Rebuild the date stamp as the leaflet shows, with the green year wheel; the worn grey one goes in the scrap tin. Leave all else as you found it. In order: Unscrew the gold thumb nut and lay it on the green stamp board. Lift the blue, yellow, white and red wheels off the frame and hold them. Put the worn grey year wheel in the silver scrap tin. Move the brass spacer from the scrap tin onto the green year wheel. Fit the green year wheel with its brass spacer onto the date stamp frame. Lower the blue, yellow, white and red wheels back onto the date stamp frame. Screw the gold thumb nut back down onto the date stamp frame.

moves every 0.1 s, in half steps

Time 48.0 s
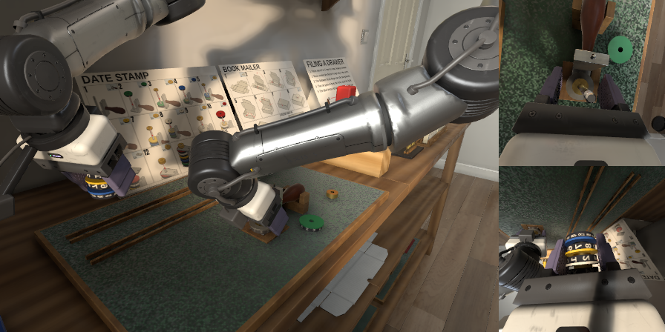C522 R450543352515584553404500526046e465475401 L508572375543576548575500433060e562503344

hold
hold
hold
hold
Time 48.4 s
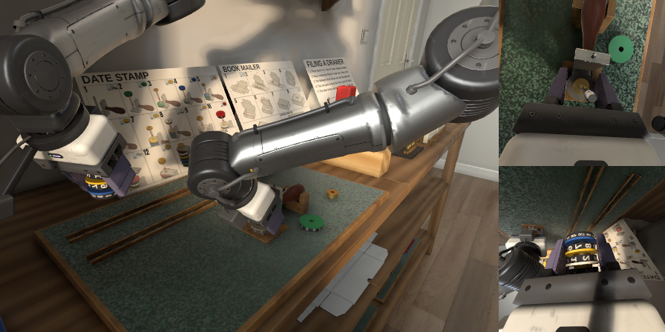C522 R450543352515584553404500526046e465475401 L508572375543576548575500433045e562503345

hold
L500500500500500500492
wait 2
Le498494490
Le494486482
Le490480478
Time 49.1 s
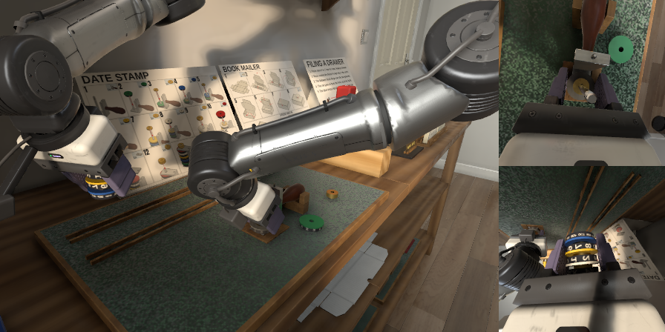C522 R451543352515584553404500526046e465475401 L508572375543576548575500433045e561502343

Le488478478
Le486478480
Le486476482
L500490500
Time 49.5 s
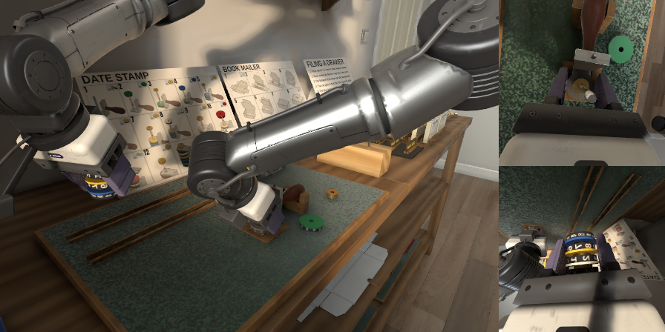C522 R450543352515584553404500526046e465476401 L508572375543576548575500433045e558497339

L500472500e500482472
L500452498e506480460
L500432498e508476452
L498420500500500500500e510474450
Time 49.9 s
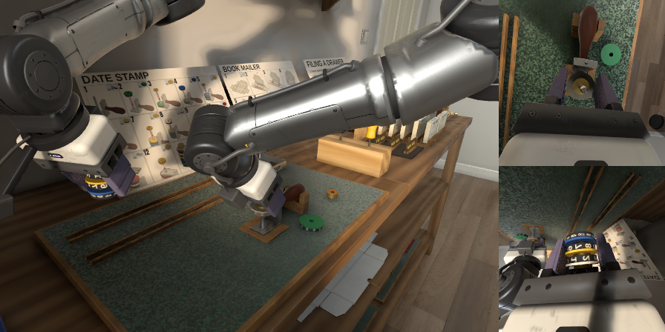C522 R451543352515584553404500526046e465475401 L508561375543576548575500433045e559493331

L498414500e508472454
L498422504e506474464
L500440510500496500500
L500464526500490500500
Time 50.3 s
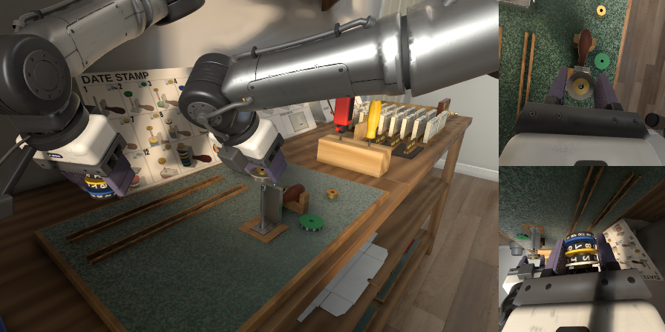C522 R450543352515584553404500526046e465475401 L508546376542577548576500435045e560488323

L500490548502482500500
L500510570502476500500
L500522588500470500500
L500524598500466500500
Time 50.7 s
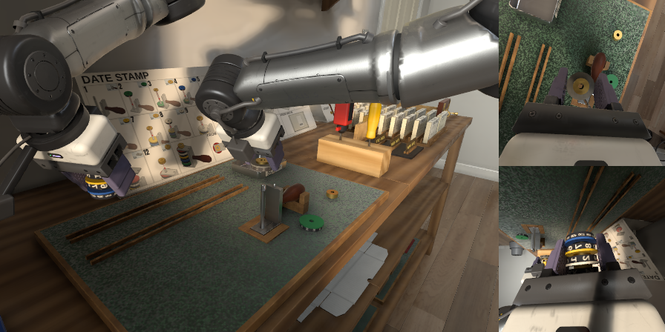C522 R450543352515584553404500526046e465475401 L508549391532577555586500450045e562493326

L500526602500464500500
L500526602500462500500e508534538
L500526602500462500500e508532542
L500524602500462500500e508532546
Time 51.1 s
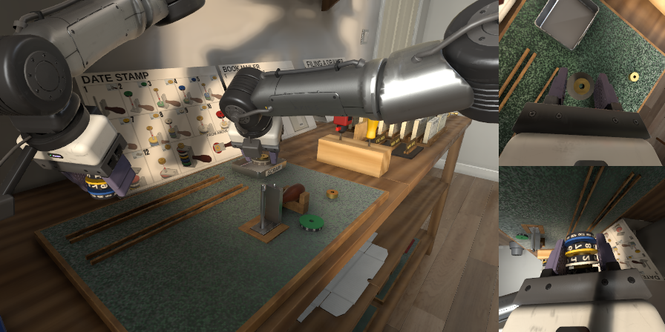C522 R450543352515584553404500526046e465475401 L508554412517577562597499474045e564500335

L500524602500464500500
L500526600500464502500
L500526600500464502500
L500524596500464500500
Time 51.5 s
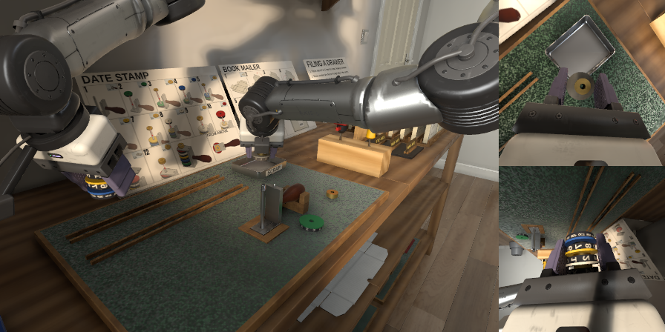C522 R451543352515584553404500526046e465475401 L508559433500577564600500500045e566507347

L500522586500468500500
L500516568500474500500
L500512548500482500500
L498508528500488500500
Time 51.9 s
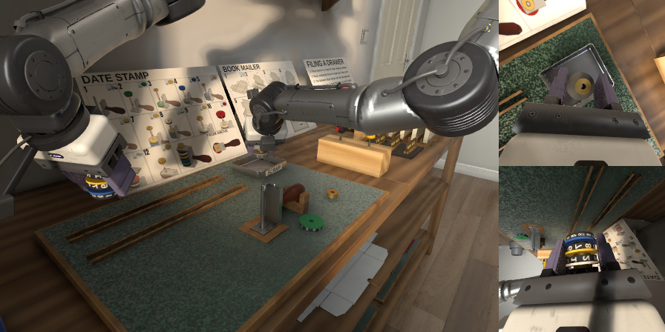C522 R451543352515584553404500526046e465475401 L508563446490577564599499517045e568512358

L498504512
hold
L500500498
hold
L500500500500496500500e500498496
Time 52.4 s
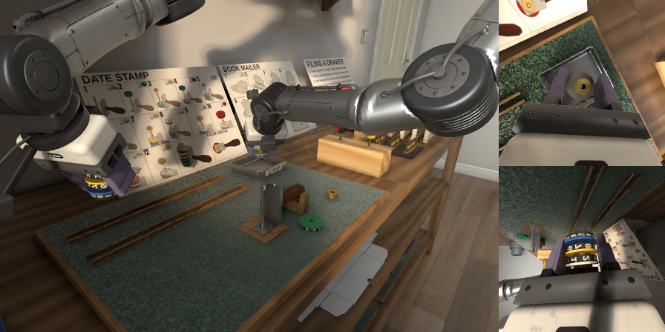C522 R450543352515584553404500526046e465475401 L507563447489577563598499518045e568512360

L500500498500488500500e508504496
L498500498500478500500
L500500498500474500500
L500510500500476500500
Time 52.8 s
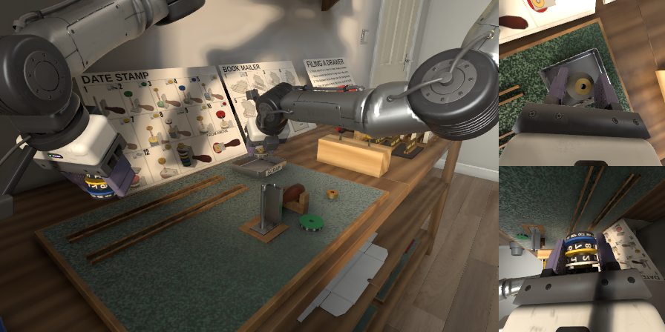C522 R451543352515584553404500526046e465475401 L507563447481577561595499531045e571514360

L500526500500484500500e514510506
L500536500500492500500e498500502
L498534498e488494500
L498528498e488492500
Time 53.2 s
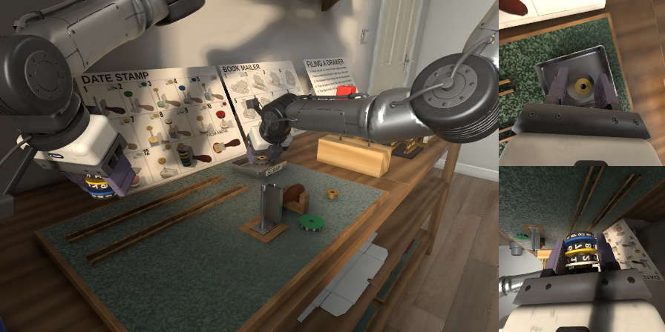C522 R451543352515584553404500526046e465475401 L507569447476577560592499538045e572515361

L500518500e488492498
L500510500500500500510e490492496
L500504498500500500509e494496496
Le498498498
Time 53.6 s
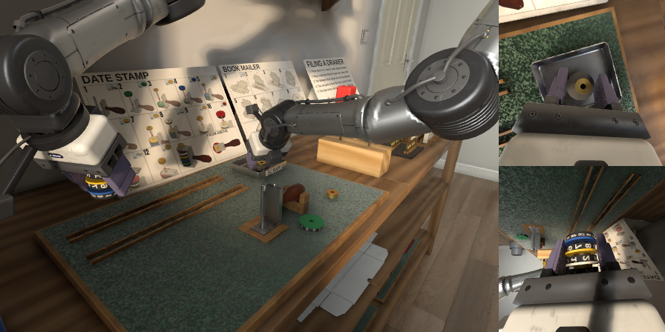C522 R450543352515584553404500526046e465475401 L507572447476577560592499538045e570513360

hold
hold
hold
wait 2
L500490504
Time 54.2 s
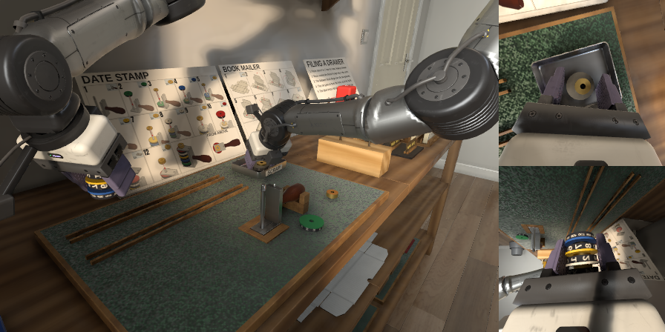C522 R451543352515584553404500526046e465475401 L507572447476577560592499538054e570513360

L502482506e508506502
L502482506e504504502
L502492504500498500468e496498498
L500498502
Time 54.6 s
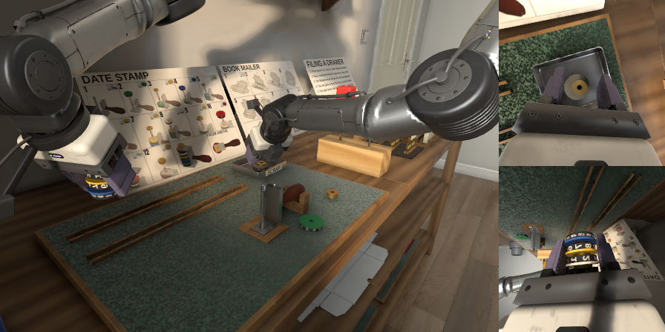C522 R451543352515584553404500526046e465475401 L508569448475577559592500539054e570514360

L498502500
hold
hold
hold
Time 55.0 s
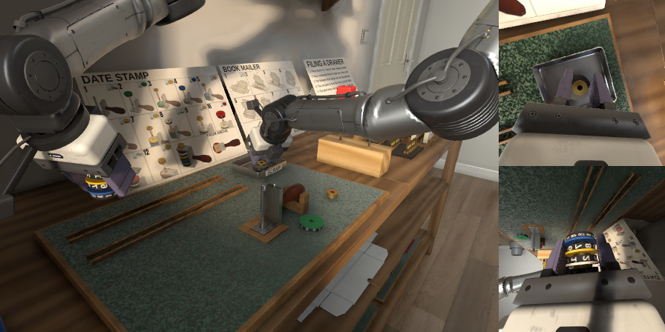C522 R450543352515584553404500526046e465475401 L508569448475577559592500539026e570513360

hold
hold
hold
L500476500e508504498
L502454494e520510494
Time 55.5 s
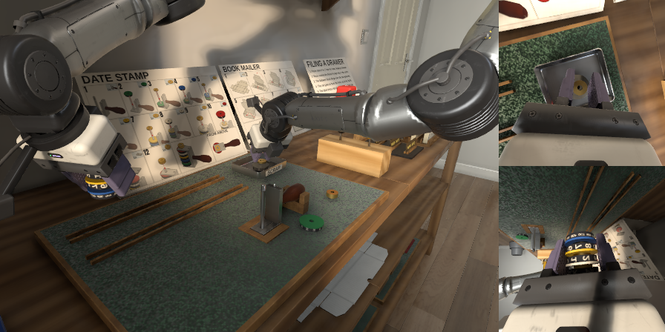C522 R450543352515584553404500526046e465475401 L508566448475576560592500539025e571514360

L508450474500498500500e540520486
L514462448500494500500e560528478
L520478422500492500500e582534474
L524490404500490500500e586528462
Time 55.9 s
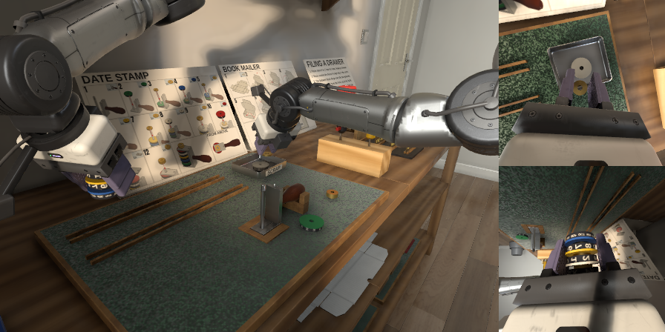C522 R451543352515584553404500526046e465475401 L511559436473577558590499543025e582519356

L526496396500488500500
L526496394500488500500
L526496394500488500500
L526496396500488500500e556488428
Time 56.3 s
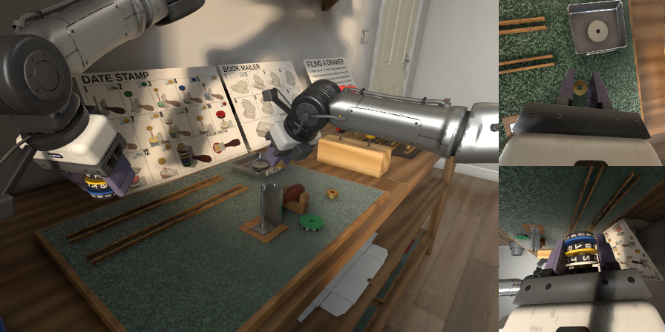C522 R450543352515584553404500526046e465475401 L517558414468576556586500550025e597520343

L526496396500488500500e554482428
L526496396500488500500e554478432
L526496396500488500500e556476438
L526498398500488500500e554474442
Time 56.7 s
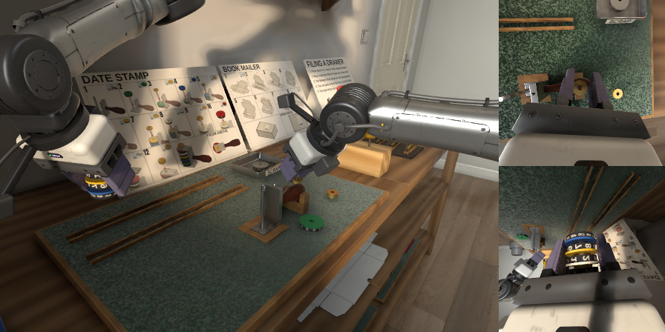C522 R450543352515584553404500526046e465475401 L522557392463577553582499558025e609516329

L522504410500490500500e548476452
L518514426500492500500e538482464
L512526456e524492484
L506532480500498500500e510500498
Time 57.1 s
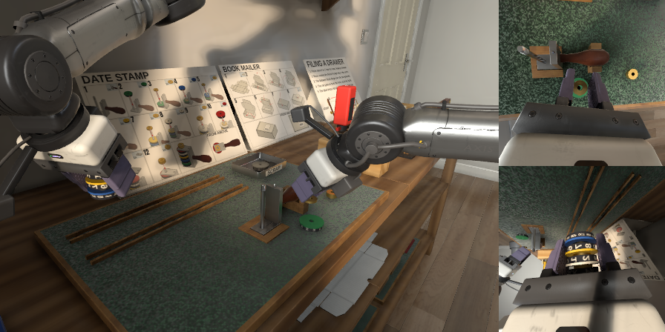C522 R451543352515584553404500526046e465475401 L526561379461576551579499561025e617512321

L500522496e502502504
Le500500502
hold
L500500500
L500502500
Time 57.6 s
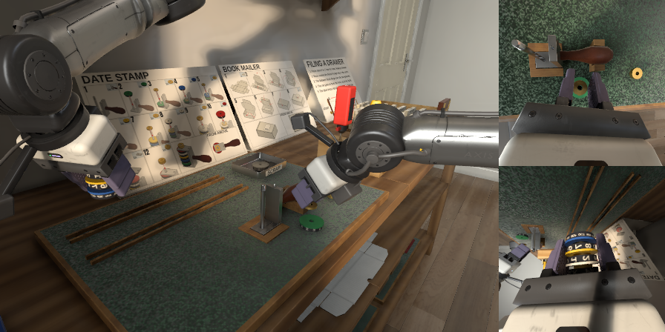C522 R450543352515584553404500526046e465475401 L526562379461576551579499562025e617512322

L504512500
L508528498
L508532498
L504528498
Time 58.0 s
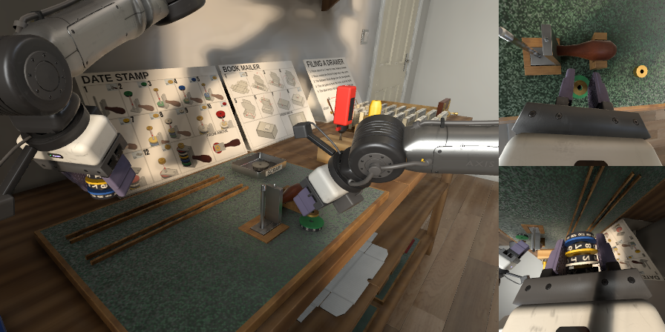C522 R451544352515584553404500526046e465475401 L527567379461576551579499562025e618513323

L500518500
L500512500498500500531
hold
L500502500500500500500
